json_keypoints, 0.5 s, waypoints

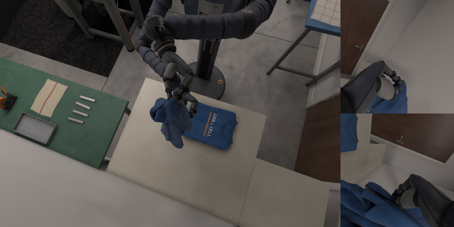R 631 67 1249, 91 25 -35, -26 97 0, 0, tips 13 40 125, 21 51 126, 1 50 126, -12 47 122, -27 49 109. L 690 37 1661, 96 9 -26, 9 -100 1, 0, tips 13 -34 122, 22 -47 124, 9 -50 127, -13 -48 122, -27 -49 109. Base. Camera 862 130 2196, -22 -16 -96, -35 93 -8
{"right": {"points": [522.1, 37.7, 1290.2, 633.3, 57.5, 1248.6, 628.1, 76.8, 1248.6], "thumb": [13.2, 39.9, 124.8], "index": [21.1, 50.9, 125.8], "middle": [1.4, 50.0, 126.0], "ring": [-12.4, 47.2, 121.9], "little": [-27.2, 49.2, 109.5]}, "left": {"points": [575.1, 26.6, 1692.5, 691.4, 27.3, 1661.2, 689.5, 47.2, 1661.0], "thumb": [12.7, -34.3, 122.1], "index": [21.5, -46.6, 124.4], "middle": [8.7, -50.2, 127.3], "ring": [-12.9, -48.3, 121.8], "little": [-27.2, -49.3, 109.3]}, "base": [0.0, 0.0, 0.000]}

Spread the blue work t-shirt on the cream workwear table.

{"right": {"points": [525.7, 39.8, 1289.0, 637.0, 59.4, 1247.5, 631.7, 79.0, 1247.5], "thumb": [19.7, 76.7, 104.9], "index": [18.8, 28.5, 115.1], "middle": [4.8, 39.0, 119.8], "ring": [-12.4, 47.9, 121.9], "little": [-27.1, 49.2, 109.5]}, "left": {"points": [574.7, 26.7, 1692.8, 691.0, 27.5, 1661.6, 689.1, 47.4, 1661.4], "thumb": [19.1, -61.6, 109.9], "index": [18.4, -28.6, 115.3], "middle": [4.8, -37.2, 119.8], "ring": [-12.5, -47.4, 122.0], "little": [-27.5, -49.8, 109.3]}}
